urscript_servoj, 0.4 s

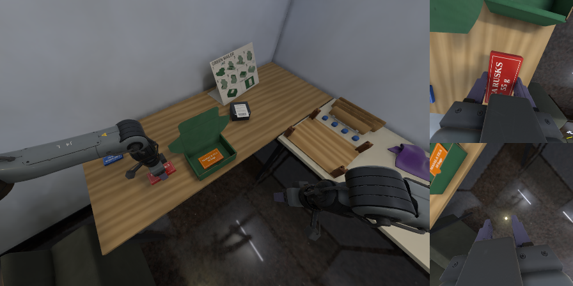R joints 87 69 -83 144 -83 -7 165, 344 -250 211, 21 12 -97, 0 -99 -12, 44. L joints 98 43 -113 103 -72 2 94, 474 246 126, 0 0 -100, -81 -58 0, 57. Torso joints 414. Base. Head 0 57. Camera 230 0 754, 54 0 -84, 0 -100 0
servoj([1.5144, 1.2057, -1.4477, 2.5120, -1.4560, -0.1255, 2.8829]) # right
rq_move(136) # right
servoj([1.7048, 0.7558, -1.9678, 1.8014, -1.2532, 0.0266, 1.6486]) # left
rq_move(101) # left
set_torso([0.414])
set_base([0.000, 0.000, 0.0000])
set_head([0.0014, 1.0005])

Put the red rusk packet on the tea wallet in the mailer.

servoj([1.5130, 1.2060, -1.4485, 2.5122, -1.4548, -0.1272, 2.8822]) # right
servoj([1.7080, 0.4825, -1.9841, 1.6312, -1.2168, 0.1011, 1.7466]) # left
rq_move(107) # left
set_base([0.000, 0.000, 0.0001])
set_head([0.0036, 0.9993])
